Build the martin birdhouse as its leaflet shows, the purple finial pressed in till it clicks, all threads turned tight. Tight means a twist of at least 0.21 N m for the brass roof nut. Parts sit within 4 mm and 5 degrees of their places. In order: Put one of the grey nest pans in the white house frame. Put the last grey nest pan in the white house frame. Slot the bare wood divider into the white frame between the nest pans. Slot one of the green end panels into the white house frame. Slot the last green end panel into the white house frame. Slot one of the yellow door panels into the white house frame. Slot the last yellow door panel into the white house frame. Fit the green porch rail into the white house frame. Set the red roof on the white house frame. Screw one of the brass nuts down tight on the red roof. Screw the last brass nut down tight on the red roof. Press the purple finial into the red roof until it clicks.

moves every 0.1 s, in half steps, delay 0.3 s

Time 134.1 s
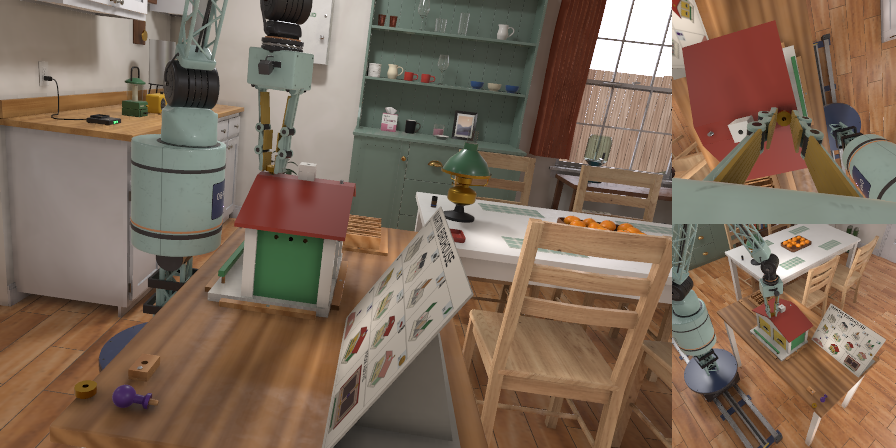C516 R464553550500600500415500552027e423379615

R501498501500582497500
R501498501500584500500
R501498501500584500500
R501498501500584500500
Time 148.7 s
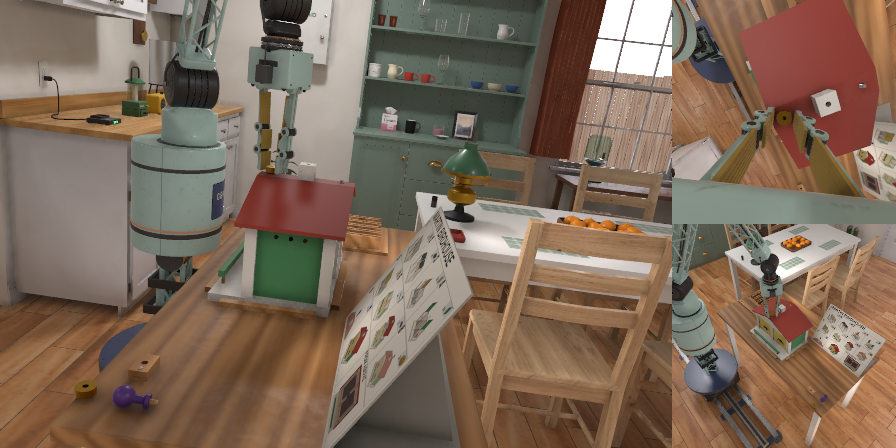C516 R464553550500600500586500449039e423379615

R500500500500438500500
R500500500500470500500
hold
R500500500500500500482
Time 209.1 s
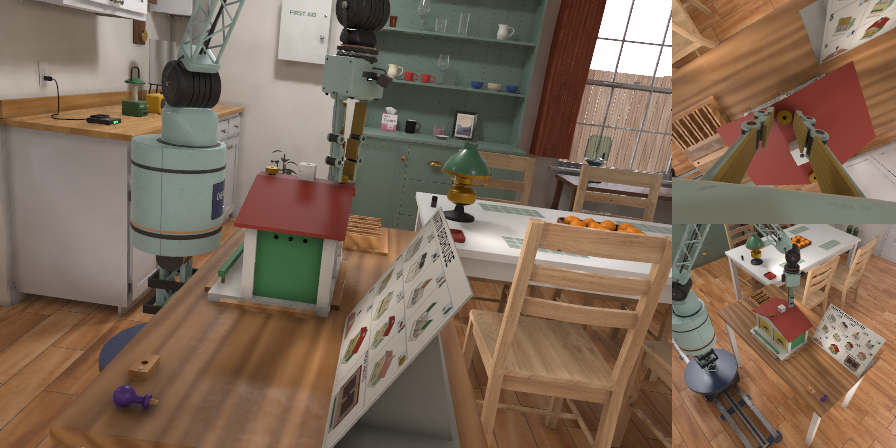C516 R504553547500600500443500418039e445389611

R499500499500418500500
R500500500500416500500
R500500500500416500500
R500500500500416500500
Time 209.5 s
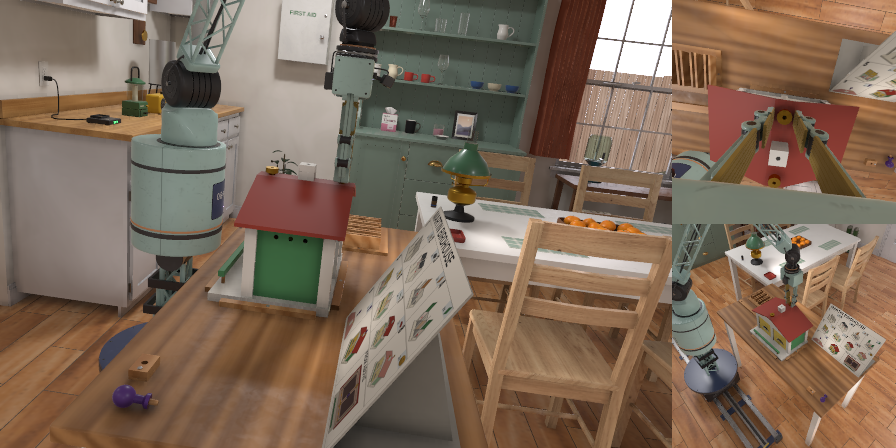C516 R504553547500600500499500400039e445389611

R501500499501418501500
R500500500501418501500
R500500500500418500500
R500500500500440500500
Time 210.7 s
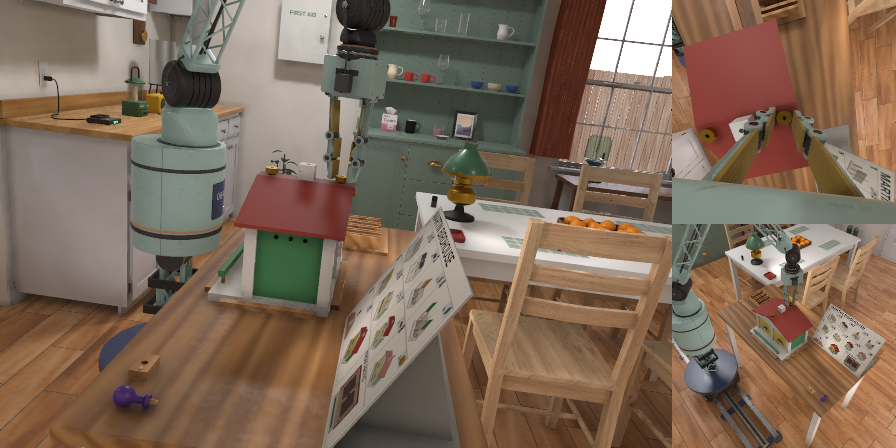C516 R504553546499600500589501454028e445389611

R500500500500502500492
R500500500500526500500
R500500500500558500500
R499500501500578500500
R499500501500584500500
R499500501500586500500
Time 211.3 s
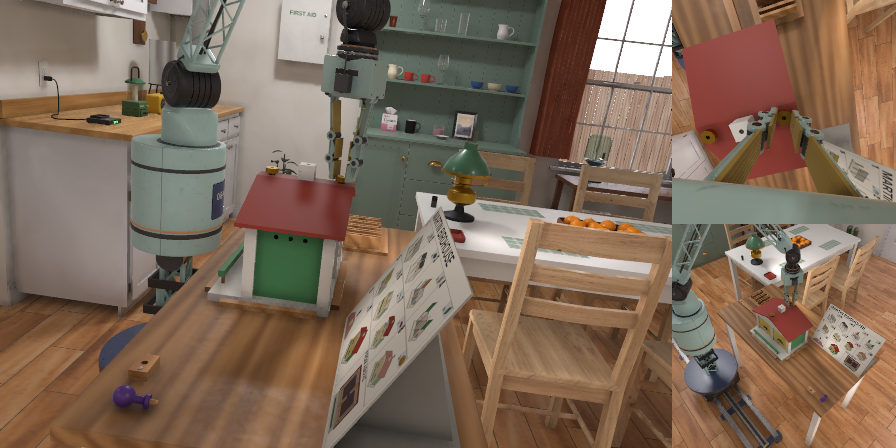C516 R504553546499600500586501448027e445389611

R499500501500586500500
R499500501500586500500
R499500501500584500500
R499500501500584500500
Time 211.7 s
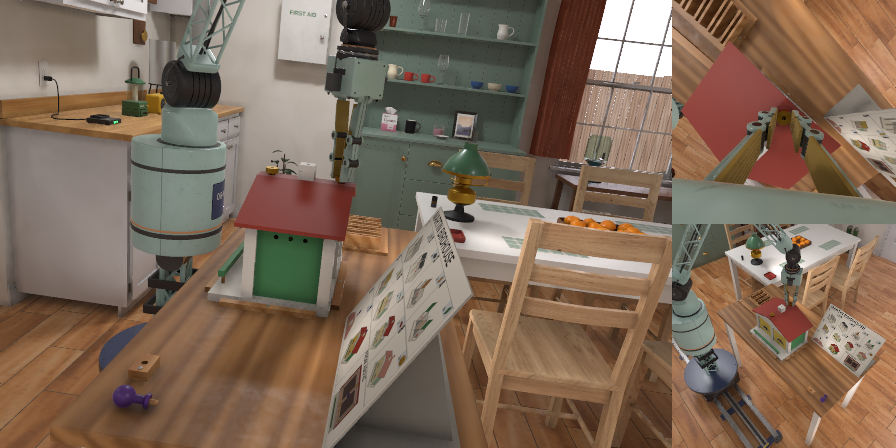C516 R504553546499600500542500409027e445389611

R499500501499586501500
R499500501499586501500
R499498501500586500500
R499498501500584500500
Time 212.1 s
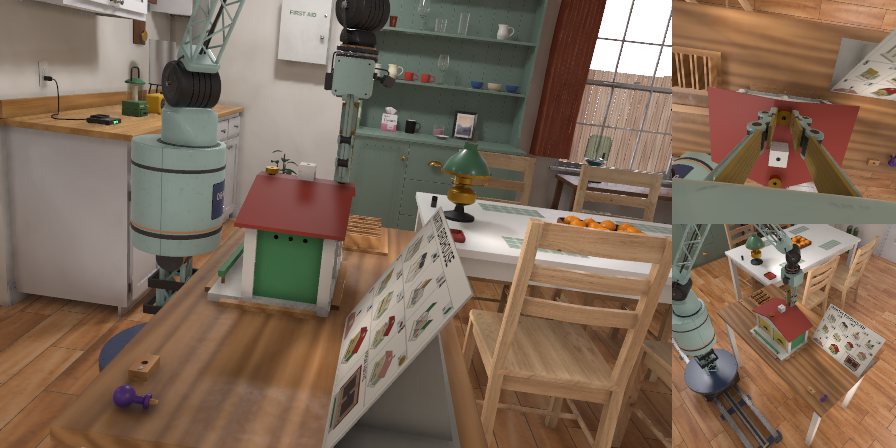C516 R504553546500600501482500402027e445389610

R500498503500584500500
R500498503500586500500
R500498503500586500500
R500498503499584501500
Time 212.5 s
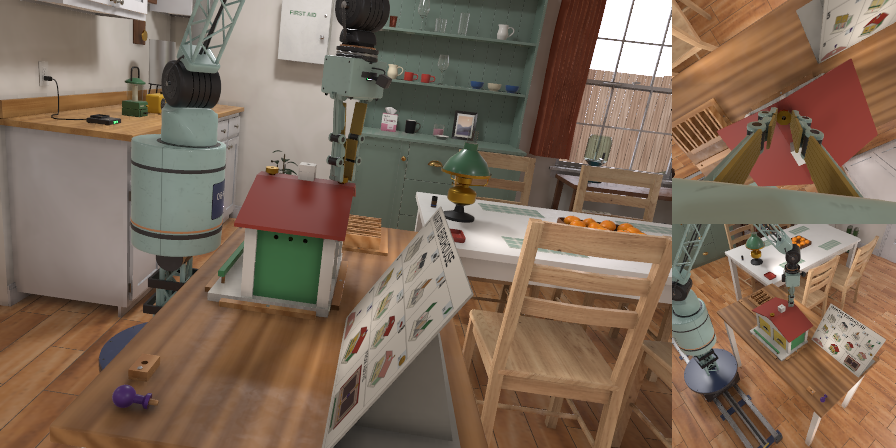C516 R504553546500600500428500430027e445389610

R500498503500584500500
R500498503500584500500
R500498503500558500500
R500498503500524500500
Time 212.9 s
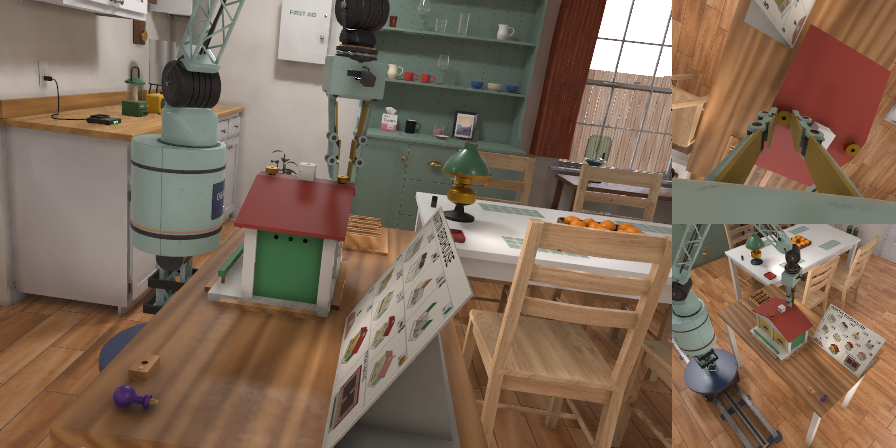C516 R504553546500600500401500485027e445389611

hold
hold
R500498503501532499500
R500498503501566499500
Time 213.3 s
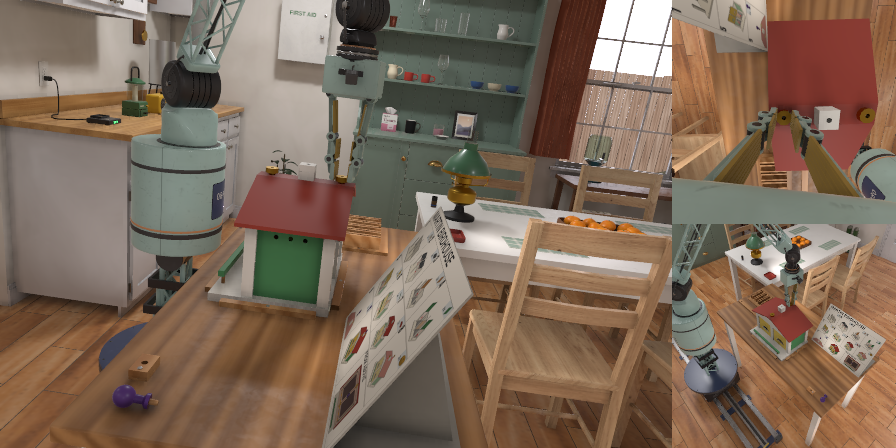C516 R504553546500600499403500526027e445389611

R501498501500584500500
R501498501500584500500
R501498501500584500500
R501498501501584499500
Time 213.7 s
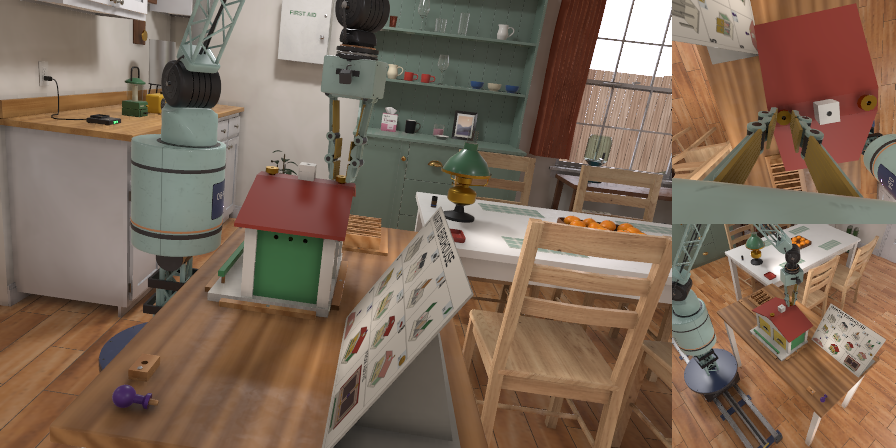C516 R504553546500600500412500547027e445389611

R501498501501584499500
R501498501499584499500
R500498500500566500500
R499498501500534500500
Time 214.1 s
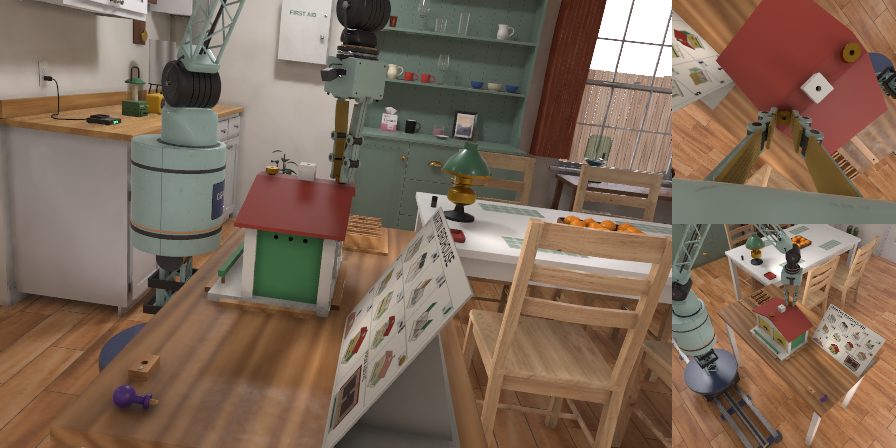C516 R504553546499600500454500589027e445389611

hold
R499500501
R499500501500500500515
hold
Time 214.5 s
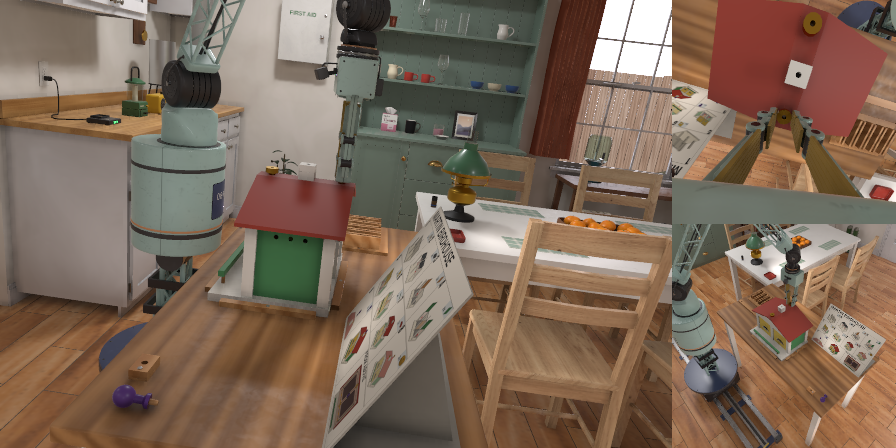C516 R504553546500600500496500600029e445389611

hold
hold
hold
hold
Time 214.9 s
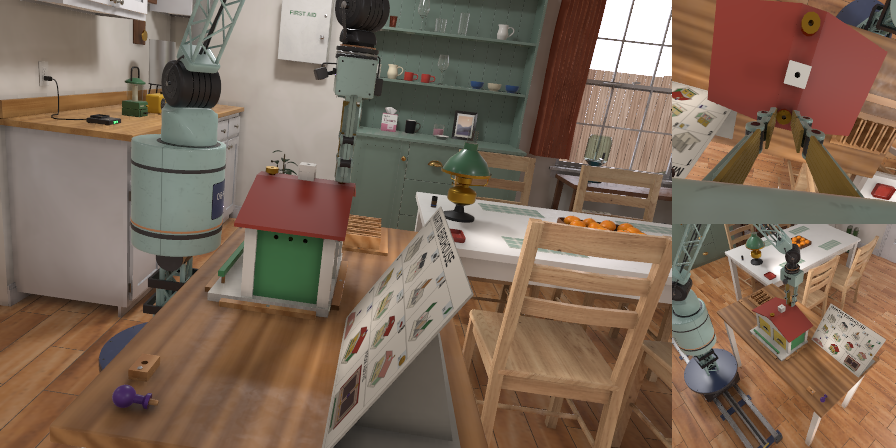C516 R504553547500600500496500600035e445389611

hold
hold
hold
R500502500
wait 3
R500492500
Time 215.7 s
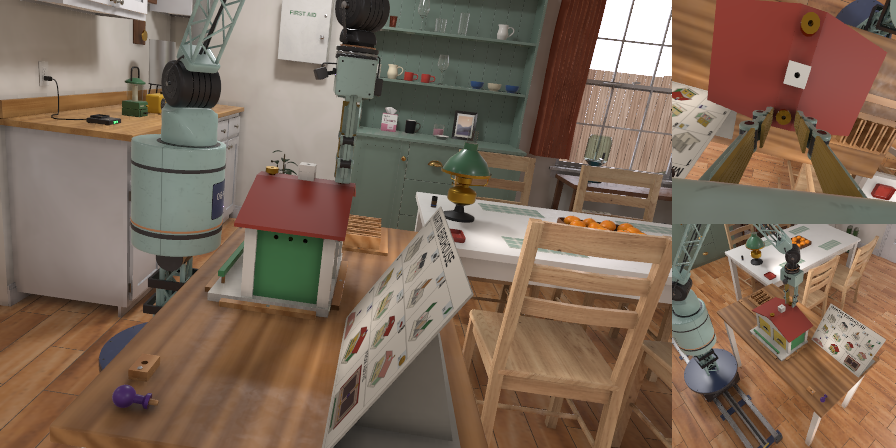C516 R504553547500600500496500600044e445389611

R501482499
R501466499
R500452497
R500442489
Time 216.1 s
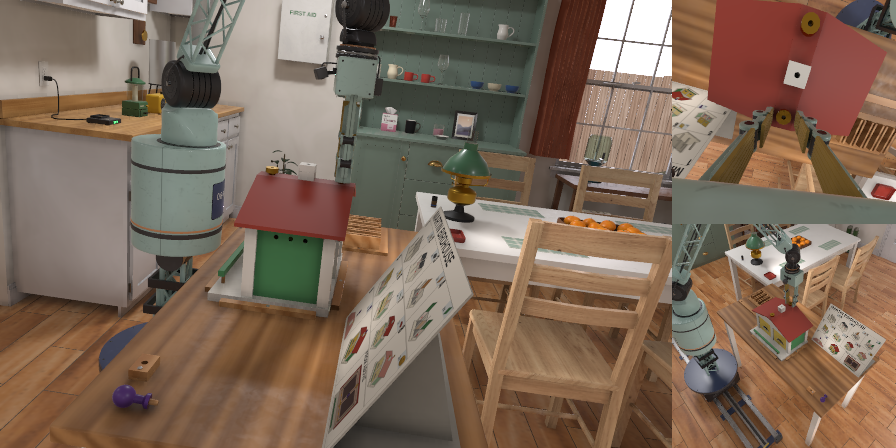C516 R504552547500600500496500600044e445389611

R499442472503500500500
R499468436507502496500
R497496401510502493500
R487526379511502491500
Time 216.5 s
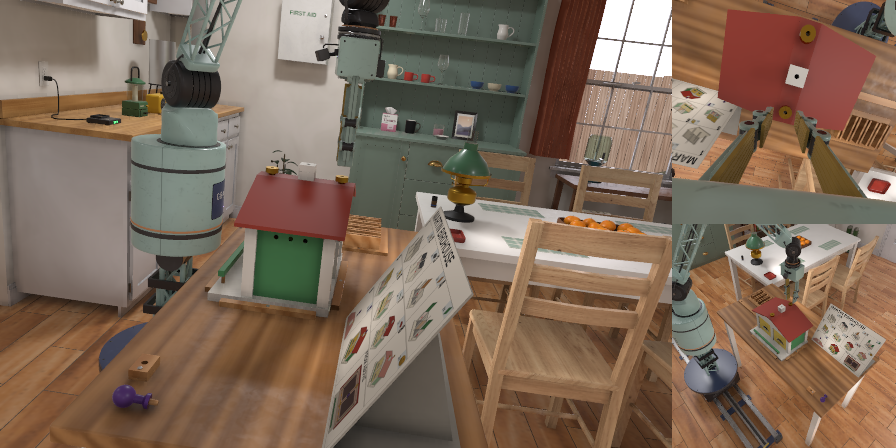C516 R504542545500600500496500600044e441386614

R483542375510504490500
R477548375507504490500
R472550375504502487500
R468552379502502486500
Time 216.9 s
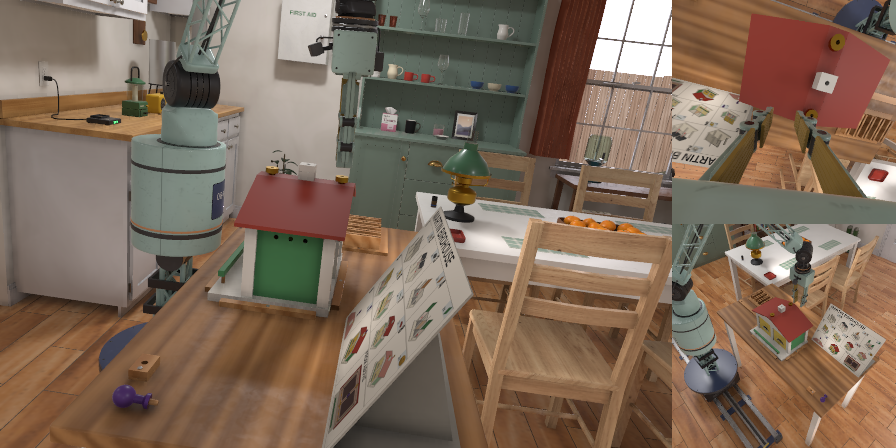C516 R502542525505600507497493600044e440391602

R459552382502504486500
R456552383501504484500
R452554384500502486500
R444552387498502484500
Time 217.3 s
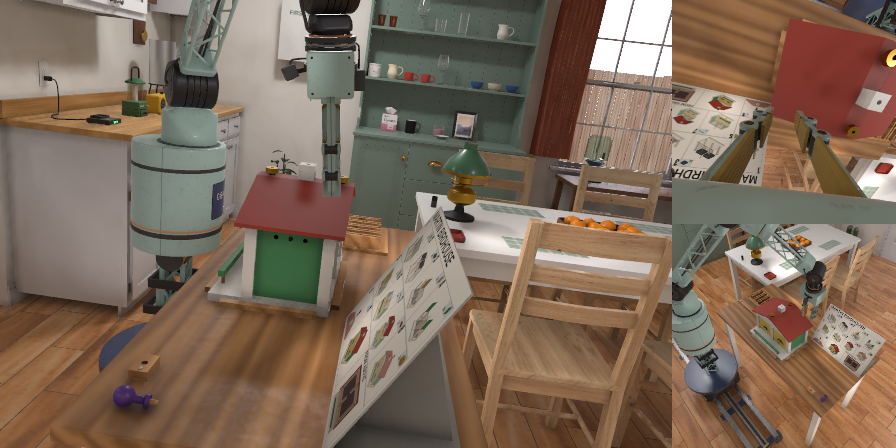C516 R496551501513598513499488599044e438405581

R440554389498504484500
R434554392497504483500
R433554393497504483500
R429556398495502485500
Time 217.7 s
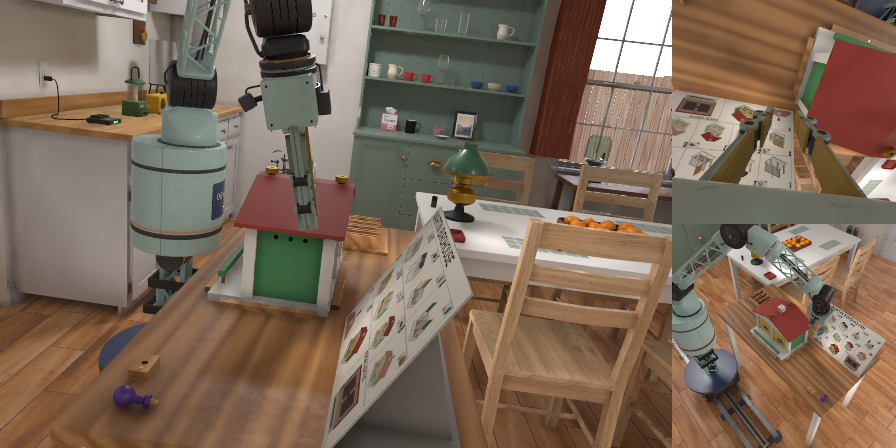C516 R486562478522596515499485599044e431419562

R423556401494502483500
R418556407492504485500
R413554408492504485500
R412554412491504483500
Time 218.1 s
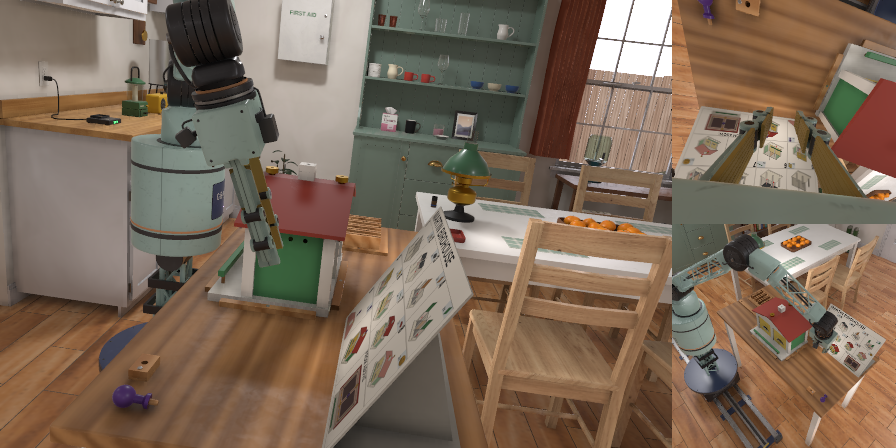C516 R472572457532594515498485599044e420434546

R409556415491504483500
R403556420490504485500
R401556421490504485500
R401556427488504483500
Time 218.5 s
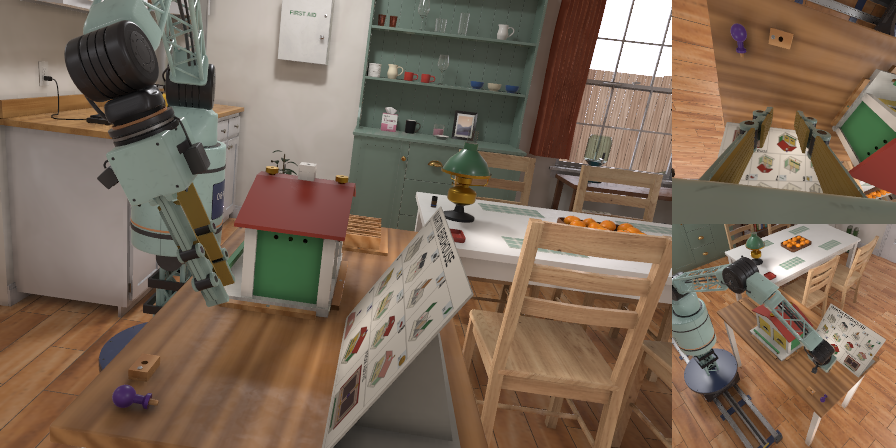C516 R455583439542590511498489599044e406450534

R404560432487504485500
R422562446490504488500
R443560458490504490500
R468548473
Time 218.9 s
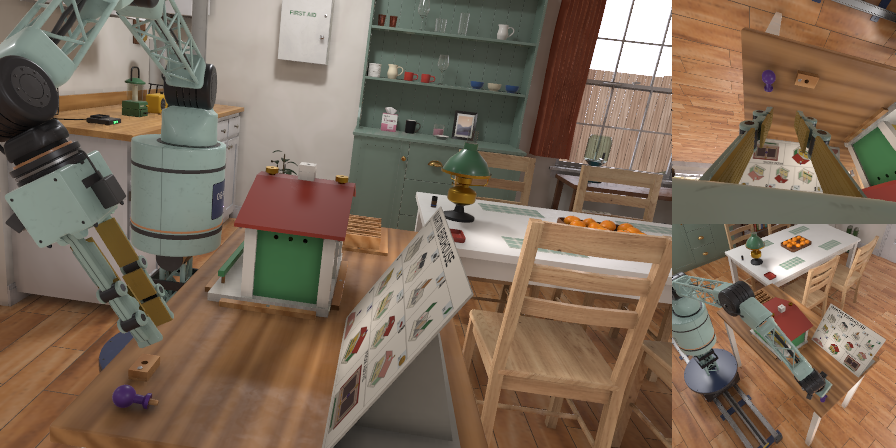C516 R435593423552585506499494600044e390466525

R484530488494502497500
hold
R499506499497502500500
hold
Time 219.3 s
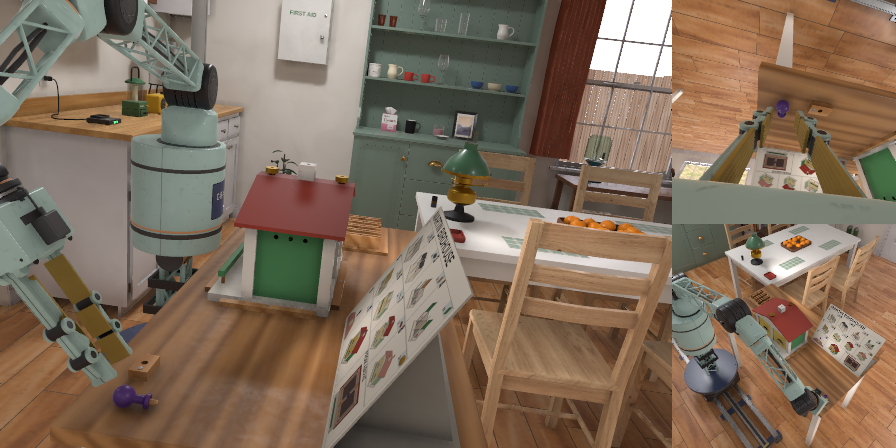C516 R424604416557582502499498600044e380481520

hold
hold
hold
R506512500
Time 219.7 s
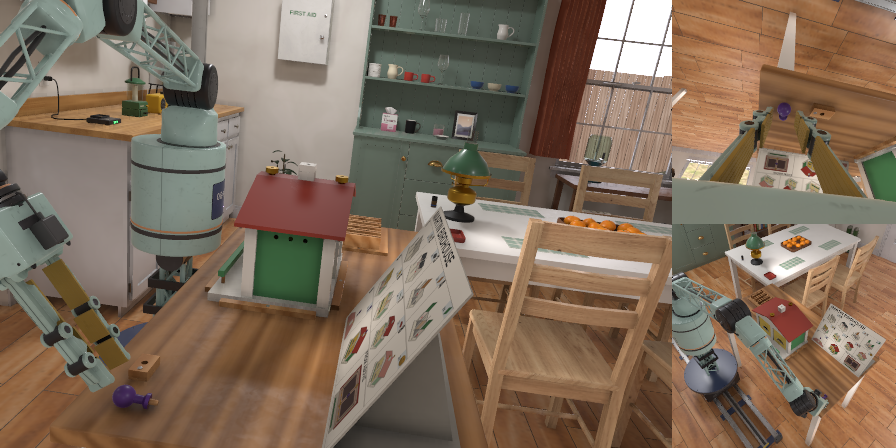C516 R424605415557582500500500600044e379481520

R514524500
R523536499
R525538499
R521534501
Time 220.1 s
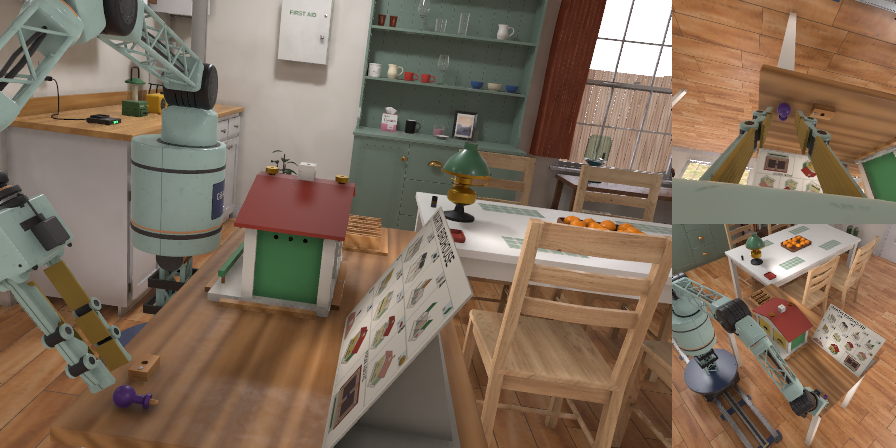C516 R425606415557582500500500600044e379481520

R517524499
R508512500
R503506500
hold
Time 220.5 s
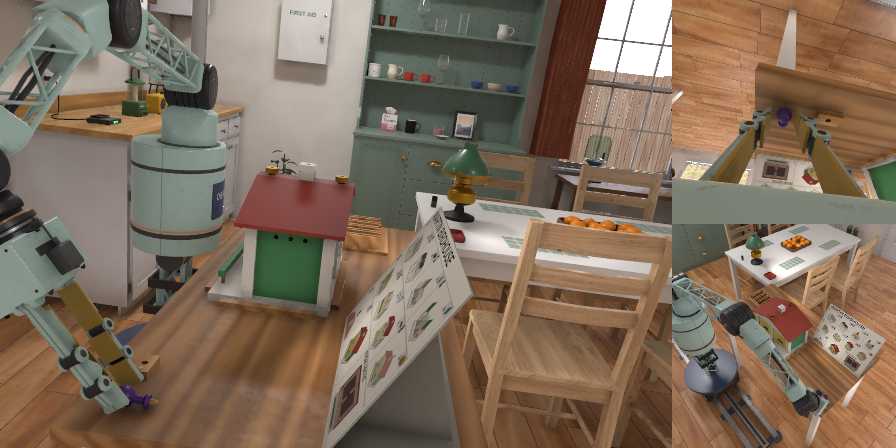C516 R429613415557582500500500600044e382486519

R499500501500502500460
R500500500500502500460
R500500500500500500460
R500500500500500500462
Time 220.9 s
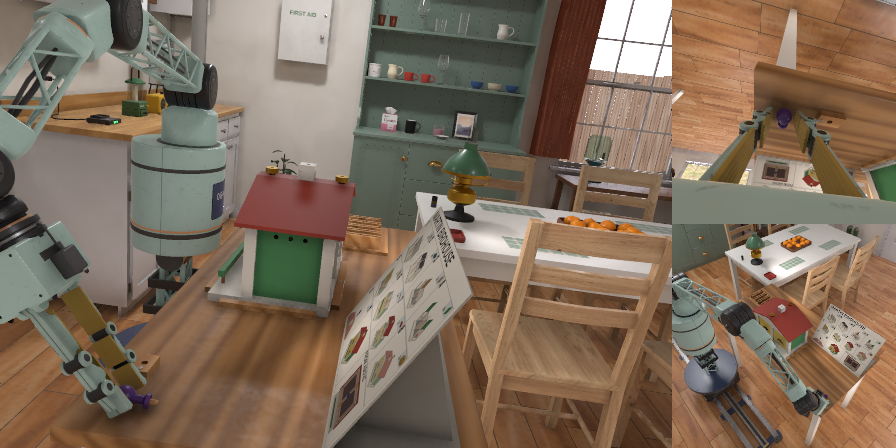C516 R430614415557582500500500600044e383487518

hold
hold
hold
hold
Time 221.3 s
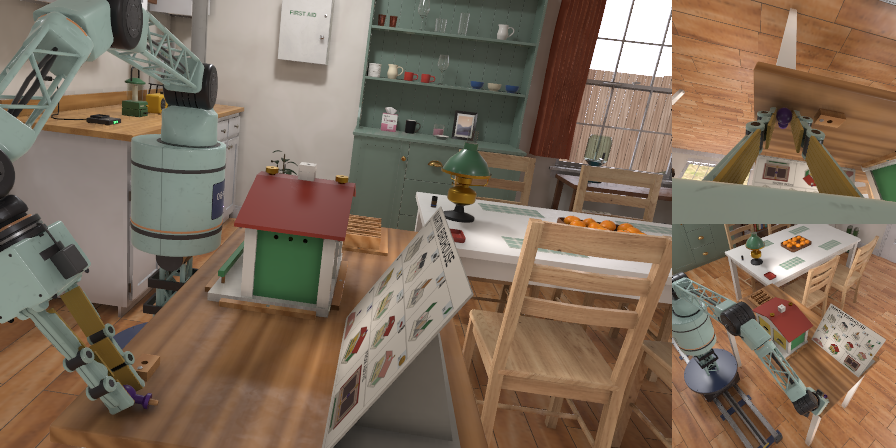C516 R430614415557582499501500600030e383487518

R501494501
R503484503500498503500
R506466511502498504500
R513454521503496508500
R526450546506492517500
R539458572509488525500
